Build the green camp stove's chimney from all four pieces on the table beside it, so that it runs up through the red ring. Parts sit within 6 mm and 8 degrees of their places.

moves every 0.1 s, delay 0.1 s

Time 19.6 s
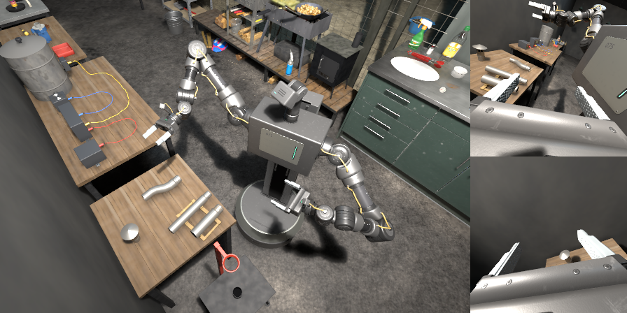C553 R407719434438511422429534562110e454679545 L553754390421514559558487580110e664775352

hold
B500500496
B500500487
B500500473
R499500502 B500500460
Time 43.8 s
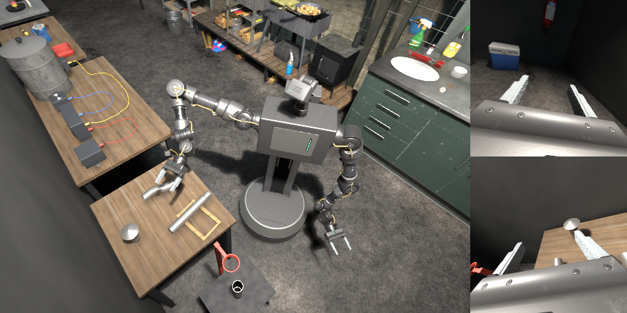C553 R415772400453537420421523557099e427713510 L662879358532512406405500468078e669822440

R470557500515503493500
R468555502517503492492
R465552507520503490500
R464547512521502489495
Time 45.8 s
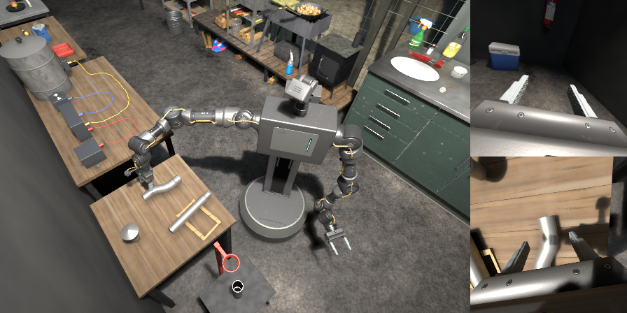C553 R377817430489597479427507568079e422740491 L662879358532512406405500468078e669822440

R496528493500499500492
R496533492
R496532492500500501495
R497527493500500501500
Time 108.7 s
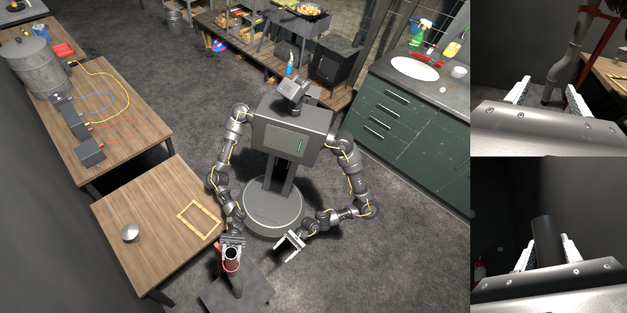C553 R500756315494443418400499508047e479795429 L558822337424521438437500577070e673803394

hold
hold
hold
hold
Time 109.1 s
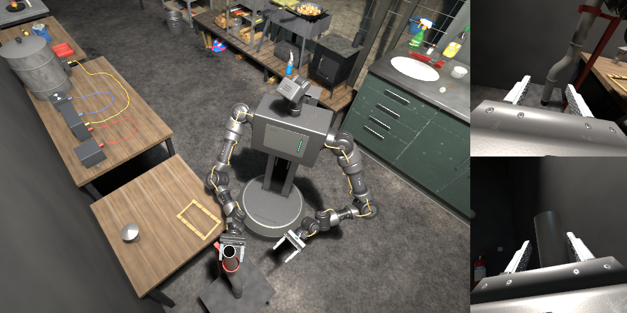C553 R500756315494443418400499508070e480795429 L558822337424521438437500577070e673803394

L500499500
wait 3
R501502504
R501505508
R501511516
R500516523501500500500
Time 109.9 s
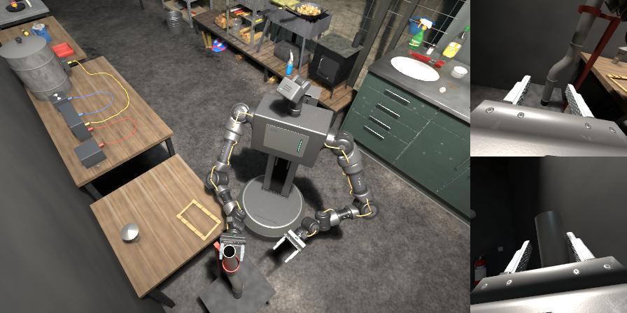C553 R500758317494443418400499508070e478797432 L558822337424521438437500577070e673803393

R496519528503500500500
R490518530505499500500
R477515530510498499500
R463511526515497499500
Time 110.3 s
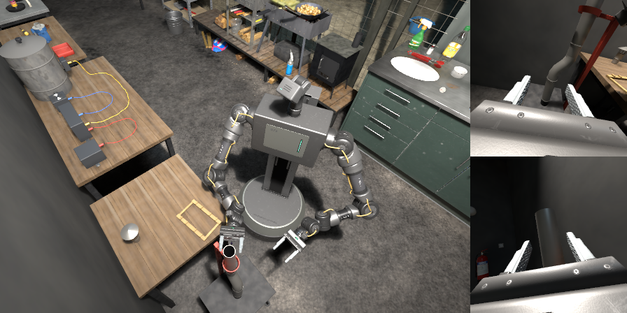C553 R499765328494446416400499507070e472802440 L558822337424521438437500577070e673803393

R450508521519497500500e437476538
R442507518522497500500
R439508516523498500500
R439510516523499500503 L500500500
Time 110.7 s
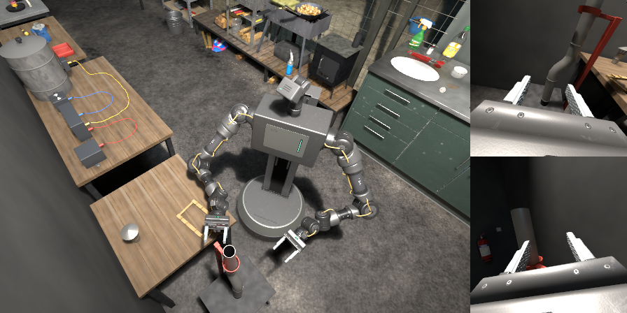C553 R479769337498470405400498503070e448793456 L558822337424521438437500577070e673803393

R439513517522500500500
R438517519521501500504
R439521520521503500500
R440523521520504500500
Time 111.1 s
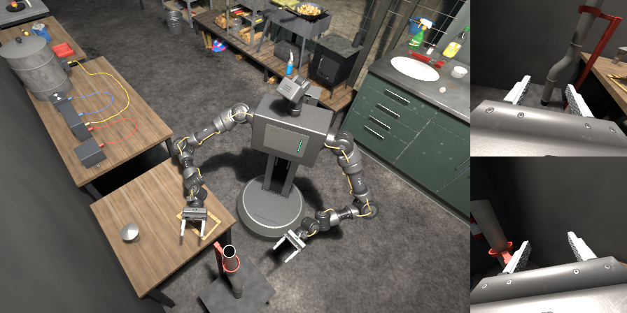C553 R454774344498501400400497502074e429775472 L558822337424521438437500577070e673803393

R441525523518506500500
R443527524517507499503
R443529525516508499500e491479516
R444529526515510498500
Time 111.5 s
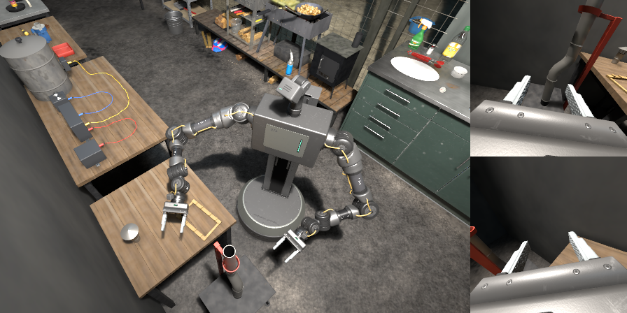C553 R429785353490527404401496510077e422763482 L558822337424521438437500577070e673803393

R444530528513512498500
R445530529511513497500
R447530528510514496500
R446530528509515495500
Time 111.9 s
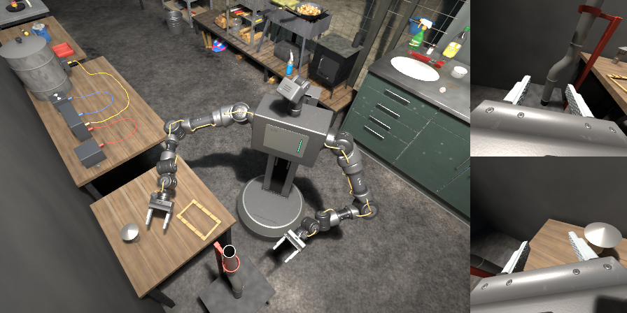C553 R405797364476545414403496524077e420759487 L558822337424521438437500577070e673803393

R452527523507514495500
R458524518505513496500
R470517511503510497500
R481511506502507498500
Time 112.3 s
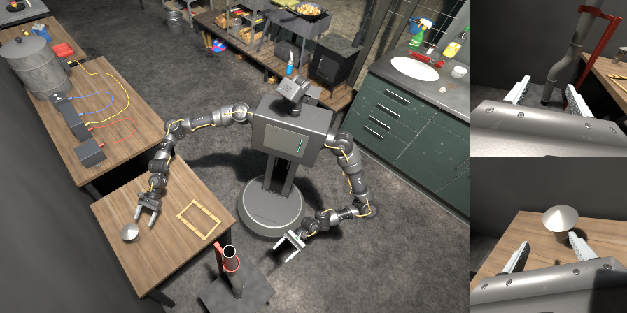C553 R385809374464555425410499543077e420759488 L558822337424521438437500577070e673803393

R491505502
hold
hold
hold
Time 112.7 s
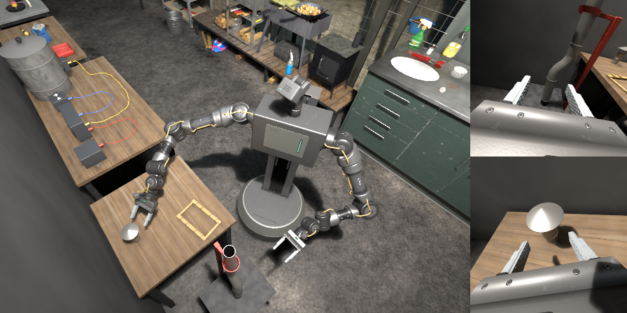C553 R379812375460557428413500548077e421760486 L558822337424521438437500577070e673803393

R499503497
R496506492500500500497
R492512485
R489516480
R488519477500500500496
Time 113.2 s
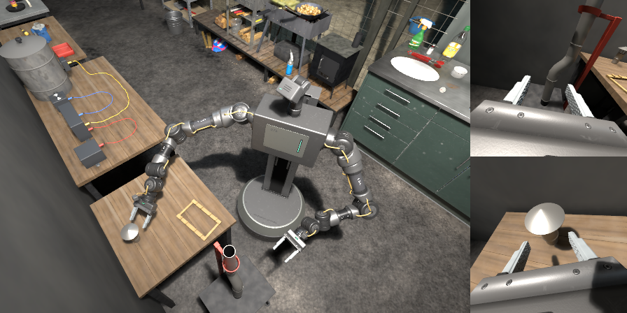C553 R378814372461557428412500548074e422762482 L558822337424521438437500577070e673803393

R487520476500500500492
R489516479
R492512484
R494508490
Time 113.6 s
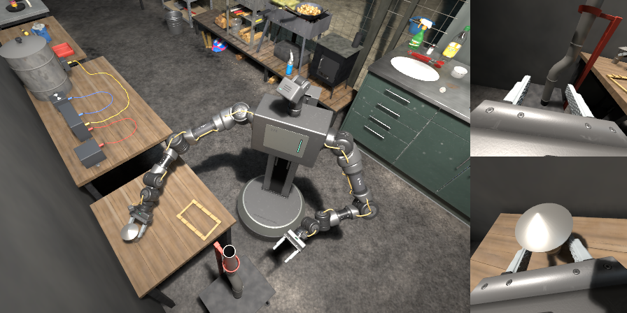C553 R373822362461558428412501548066e426766467 L558822337425521438437500577070e673803393

R496505494
hold
hold
hold
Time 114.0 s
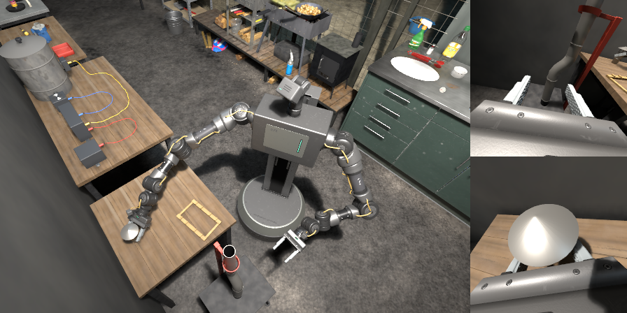C553 R371825359461557428412500548066e429767461 L558822337424521438437500577070e673803393

R500500500500500500460
R500500500500500500460
R500500500500500500460
R500500500500500500460
R500500501500500500490
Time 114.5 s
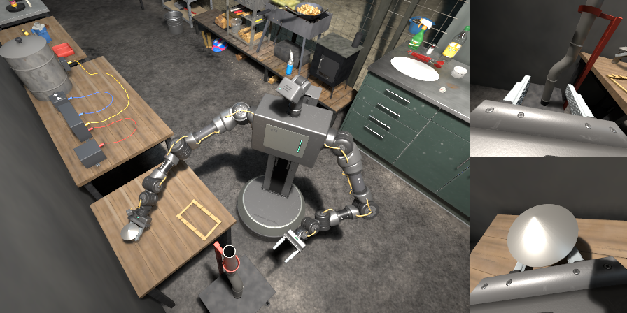C553 R371825359461557428412500548047e429767461 L558822337424521438437500577070e673803393

R500500500501500500490
R500499500501500500490
R500496500
R500491500
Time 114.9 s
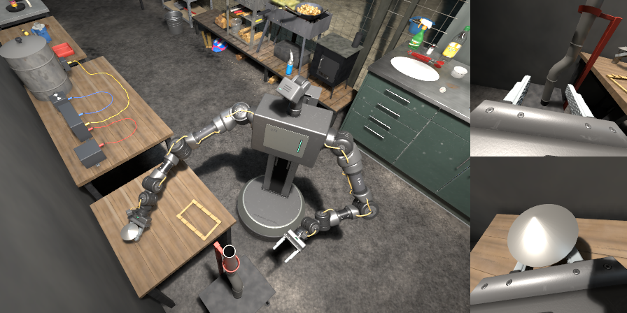C553 R371825359461558429412500548047e429767461 L558822337424521438437500577070e673803393

R500483500
R500476500
R500472500
R500474501
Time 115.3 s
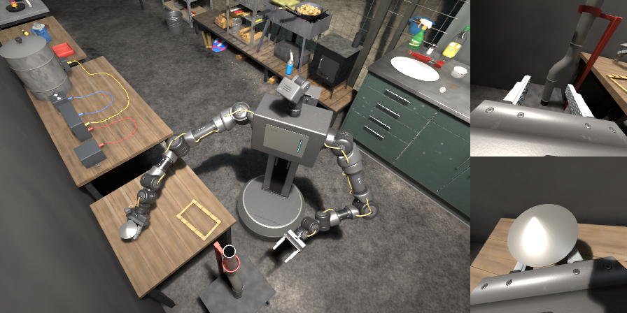C553 R371817359461558429412500548047e427764463 L558822337424521438437500577070e673803393

R501479500
R500487500
R500494499
R500498500
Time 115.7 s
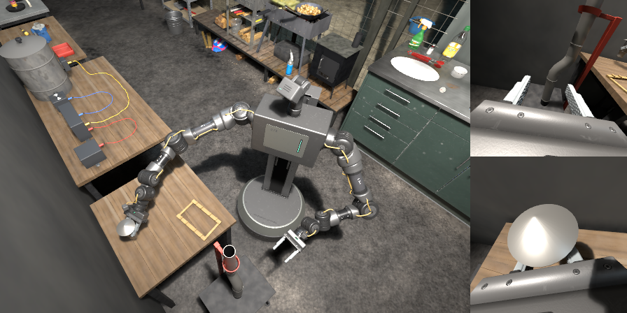C553 R371810359461558429412500548047e425760465 L558822337424521438437500577070e673803393

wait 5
R500500500
hold
hold
hold
R505494498500499500500
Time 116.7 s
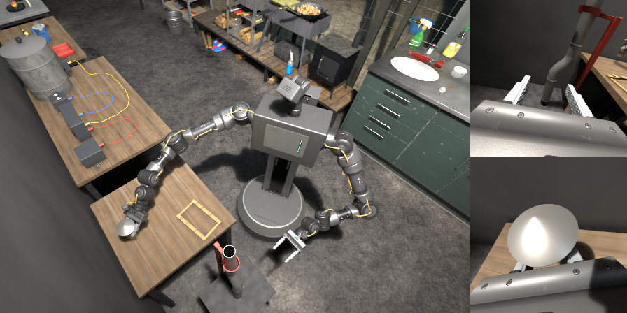C553 R371810359461558429412500548047e425760465 L558822337424521438437500577070e673803393

R512488495501496500500
R522478490502493500500
R532471486503490500500
R543464481503487499500
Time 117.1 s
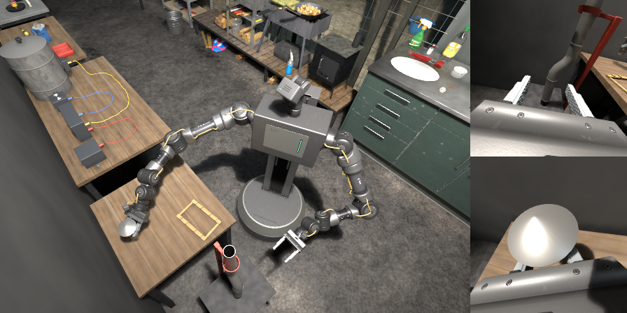C553 R377804356466559427409499542047e424756465 L558822337424521438437500577070e673803393

R550461478504486499500
R553460477504486499500
R554460477503486499500
R555459477502486498500
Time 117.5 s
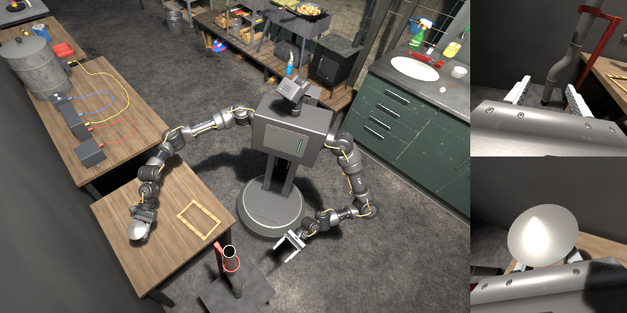C553 R395790349479563425403498526047e424749461 L558822337424521438437500577070e673803393

R554459478502487498500
R554459479501488498500
R555459480501489498500
R555459480500489499500
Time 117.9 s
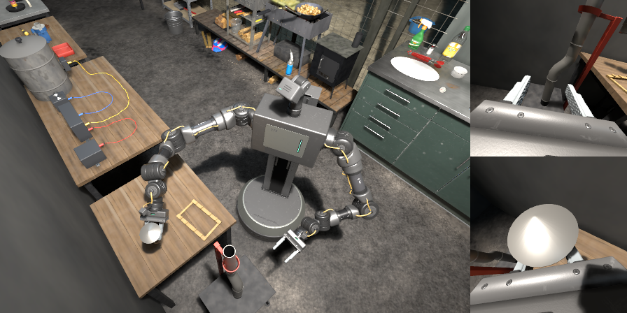C553 R417773340494565424400500508047e427741452 L558822337424521438437500577070e673803393

R555459481500490499500
R555461482499491499500
R556461482498491499500
R557463483498491499500
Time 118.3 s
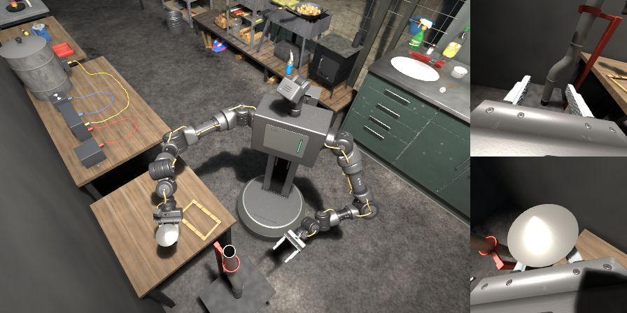C553 R440757332506565424400501493047e432732442 L558822337424521438437500577070e673803393

R557463484498492499500
R558464484497492499500
R559466484497493499500
R560469484497493499500
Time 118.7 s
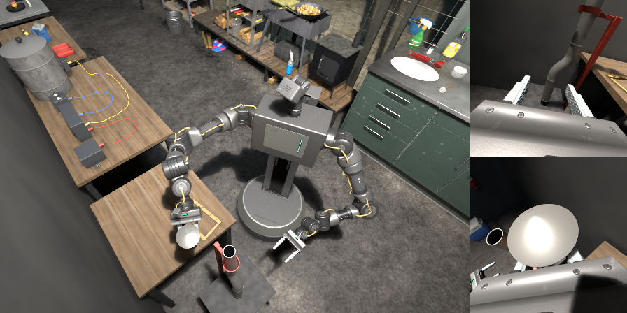C553 R464741325516562423402502481047e441723432 L558822337424521438437500577070e673803393

R560473485496493499500
R556480487496494500500
R548487490496495500500
R535494493497496500500
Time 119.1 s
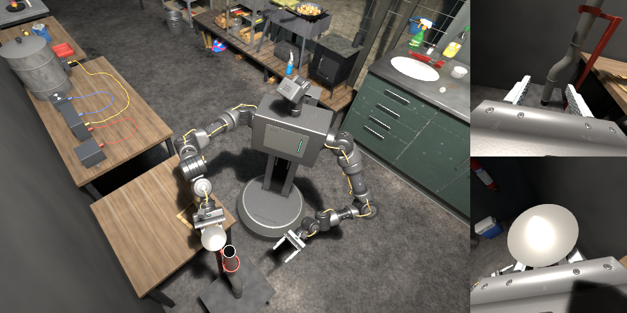C553 R489730319524559423404502472047e452717423 L558822337424521438437500577070e673803393

R522499496498497499500
R509501498
hold
hold
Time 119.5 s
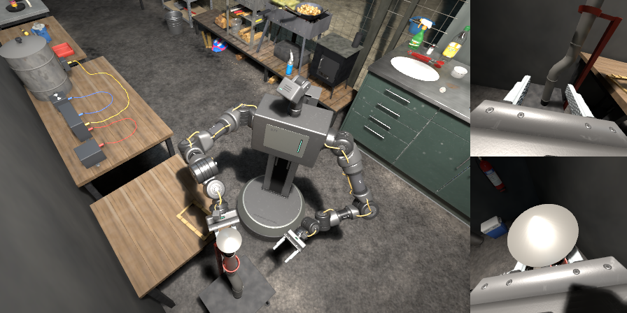C553 R500729317528556422405502468047e456717419 L558822337424521438437500577070e673803393

hold
R500501501
R499503501
R497504502
R497505502
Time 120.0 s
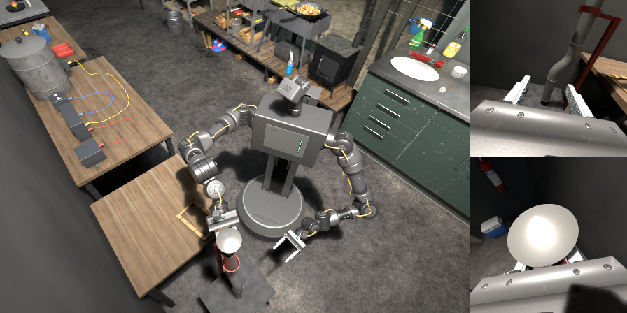C553 R500730317528556422405502468047e455718420 L558822337424521438437500577070e673803393

R498505501
R500506501
R500506500
R500506500
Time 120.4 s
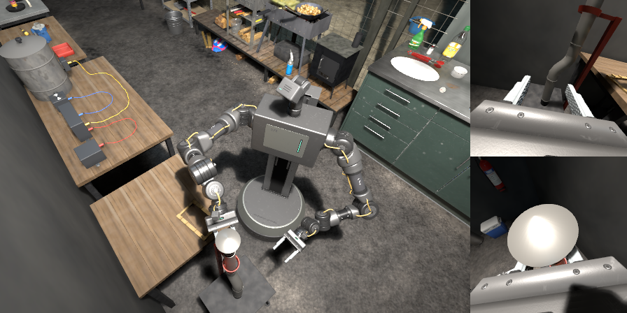C553 R499732318528556422405502468047e454720420 L558822337424521438437500577070e673803393

R500505500
R500505501
R500505501
R500506500
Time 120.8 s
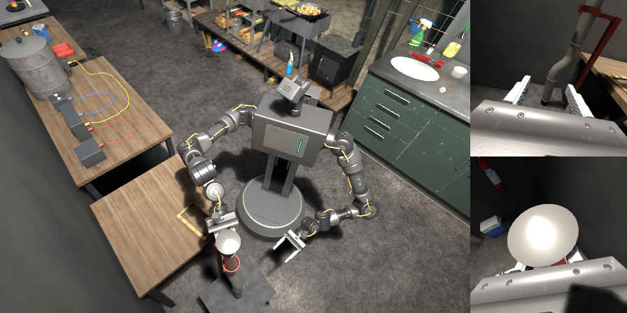C553 R499735318528556422405502468047e454722420 L558822337424521438437500577070e673803393

R500506500
R500505500
R500505501
R500505501
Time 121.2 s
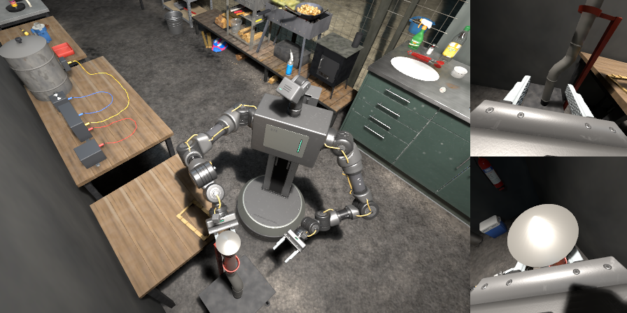C553 R499737317528556422405502468047e453723420 L558822337424521438437500577070e673803393

R500506501
R500506500
R500506500
R500505500
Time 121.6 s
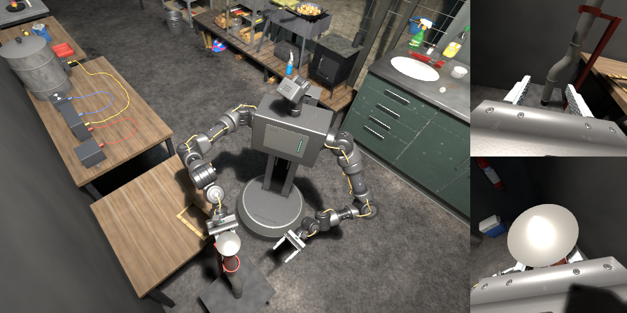C553 R499740317528556422405502468047e453726420 L558822337424521438437500577070e673803393

R500505501
R500505501
R500505500
R500504500
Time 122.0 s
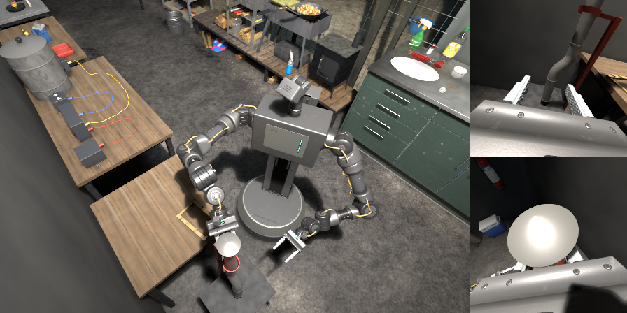C553 R499742318528556422405502468047e452727421 L558822337424521438437500577070e673803393

hold
hold
R499502500
R500500500500500500500
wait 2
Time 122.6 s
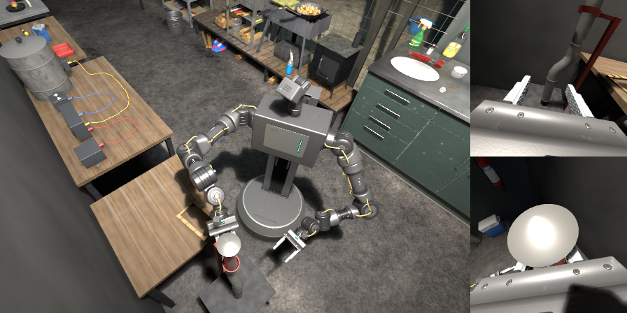C553 R499742318528556422405501468047e452727421 L558822337424521438437500577070e673803393

R500500500
R500500500500500500523
R500501500
hold
R499501500
hold
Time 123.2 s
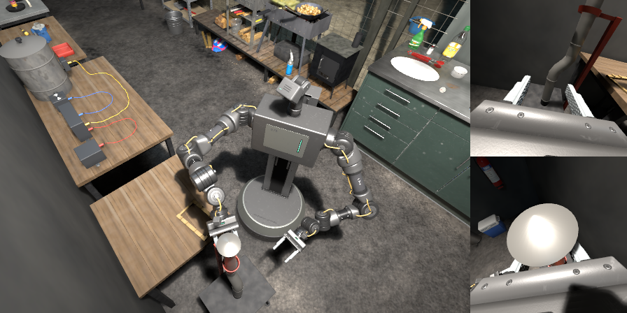C553 R499743318528556422405501468068e452728421 L558822337424521438437500577070e673803393

hold
R500500501
R499498503
R498495507
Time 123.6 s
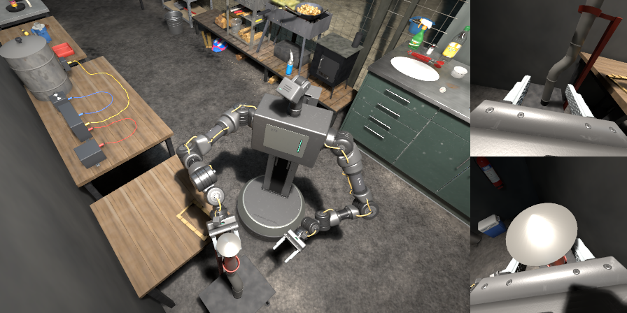C553 R499743318528556422405501468070e452728421 L558822337424521438437500577070e673803393

R496490513
R493486519
R492483525
R490482528
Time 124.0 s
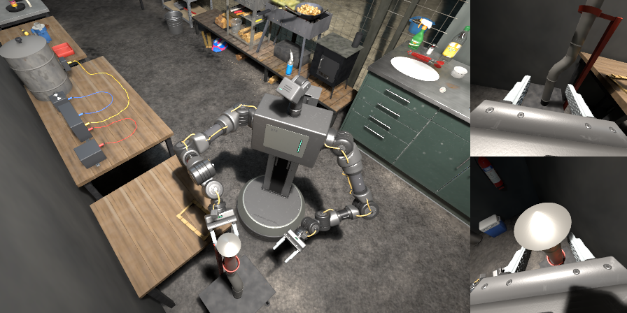C553 R497739324527556422405501468070e449726424 L558822337424521438437500577070e673803393

R490483531
R489487533
R489492532e480490525
R490496529e482490524
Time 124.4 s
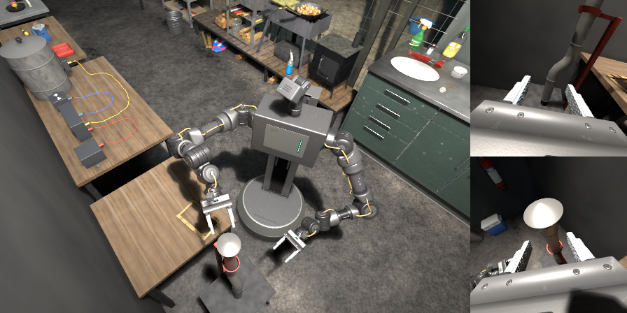C553 R492732338527556421405501468070e439722434 L558822337424521438437500577070e673803393

R493499522
R496500514
R498500506
hold
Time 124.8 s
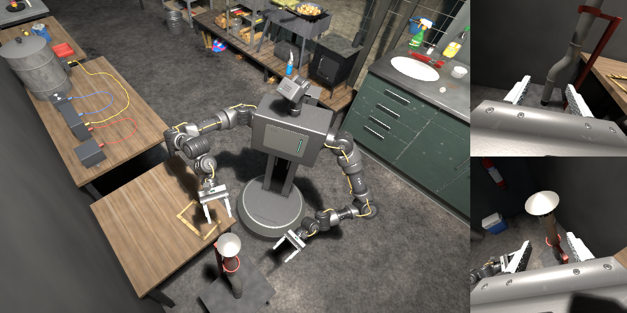C553 R489732345527556421405501468070e435722439 L558822337424521438437500577070e673803393

hold
hold
hold
hold
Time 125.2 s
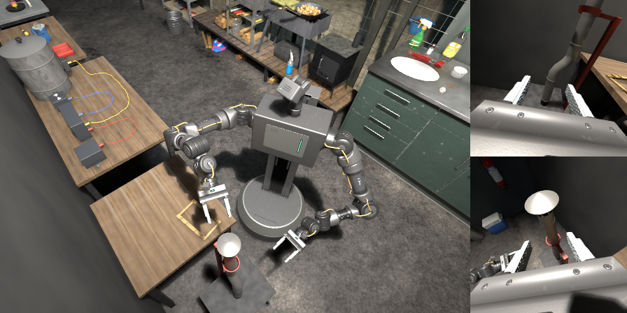C553 R489732345528556422405501468070e435722439 L558822337424521438437500577070e673803393

hold
hold
hold
hold
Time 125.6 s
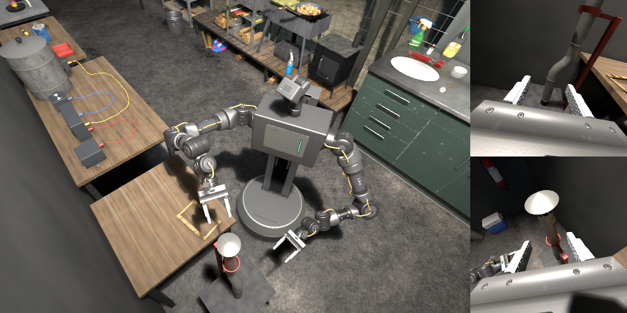C553 R489732345528556422405501468070e435722439 L558822337424521438437500577070e673803393

done
